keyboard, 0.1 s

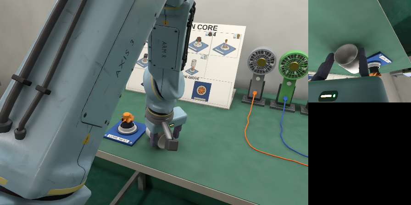R 3 396 538, -11 98 18, -86 0 -51, 63. Camera 421, 0 46 89, 100 0 0

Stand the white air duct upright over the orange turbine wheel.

> x16
